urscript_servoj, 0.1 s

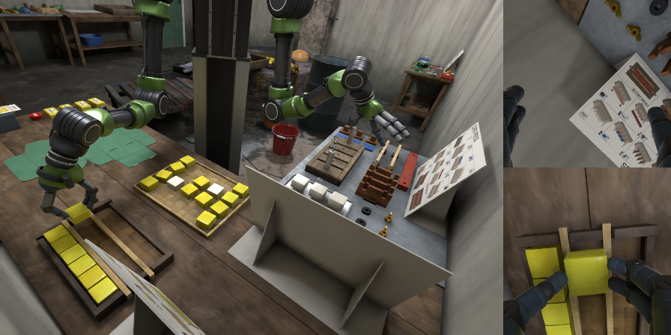R joints 13 9 99 -18 -72 -153, 554 -366 88, -1 0 -100, -76 65 1, 41, tips 0 -29 145, 12 29 146, -12 29 147. L joints 36 1 134 -32 -110 -43, 416 547 287, 61 56 -56, -77 25 -59, 126, tips 0 75 145, 12 -74 147, -12 -74 147. Torso joints 650. Base. Camera 1061 21 622, -80 12 -58, 7 99 11
servoj([0.2322, 0.1508, 1.7230, -0.3151, -1.2547, -2.6635]) # right
rq_move(172) # right
set_thumb([0.000, -0.029, 0.145]) # right
set_index([0.012, 0.029, 0.146]) # right
set_middle([-0.012, 0.029, 0.147]) # right
servoj([0.6298, 0.0167, 2.3461, -0.5528, -1.9233, -0.7430]) # left
rq_move(0) # left
set_thumb([0.000, 0.075, 0.145]) # left
set_index([0.012, -0.074, 0.147]) # left
set_middle([-0.012, -0.074, 0.147]) # left
set_torso([0.650])
set_base([0.000, 0.000, 0.0000])

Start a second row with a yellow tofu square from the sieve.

servoj([0.2343, 0.1454, 1.7133, -0.3152, -1.2399, -2.6606]) # right
rq_move(202) # right
set_thumb([0.000, -0.023, 0.144]) # right
set_index([0.012, 0.024, 0.145]) # right
set_middle([-0.012, 0.024, 0.146]) # right
set_base([0.000, 0.000, -0.0001])
